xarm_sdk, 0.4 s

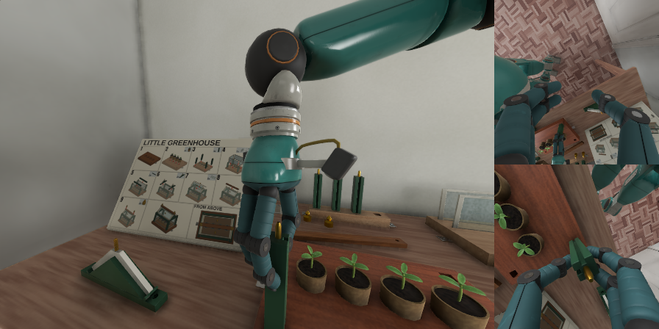R 348 -131 105, -14 6 -99, -45 89 12, 6, tips 0 -10 142, 12 21 146, -12 5 142. L 315 255 311, 0 0 -100, 97 26 0, 45, tips 0 32 146, 12 -31 147, -12 -31 147. Base. Head -22 8. Camera 194 -34 247, 92 -37 -14, -37 -93 0
right.set_servo_cartesian([348.2, -131.2, 105.0, 173.3, -5.5, -152.7])
right.set_gripper_position(40)
right.move_thumb(0.0, -10.0, 142.1)
right.move_index(11.5, 21.1, 146.3)
right.move_middle(-11.5, 4.9, 142.5)
left.set_servo_cartesian([315.3, 255.1, 311.5, -179.8, -0.2, 104.8])
left.set_gripper_position(304)
left.move_thumb(0.0, 31.5, 145.6)
left.move_index(11.5, -30.6, 146.6)
left.move_middle(-11.5, -30.9, 146.9)
base.move(0.0, 0.0, 0.0)
head.move(-21.9, 8.0)

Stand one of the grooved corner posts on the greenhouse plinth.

right.set_servo_cartesian([346.3, -133.1, 103.2, 173.4, -5.5, -153.2])
right.set_gripper_position(81)
right.move_thumb(0.0, -13.7, 142.1)
right.move_index(11.5, 23.6, 146.4)
right.move_middle(-11.5, 8.2, 141.9)
left.set_servo_cartesian([315.3, 254.8, 311.7, -179.8, -0.2, 104.8])
left.set_gripper_position(307)
left.move_thumb(0.0, 31.7, 145.6)
left.move_index(11.5, -31.2, 146.6)
left.move_middle(-11.5, -31.1, 146.9)
base.move(-0.1, -0.2, 0.0)
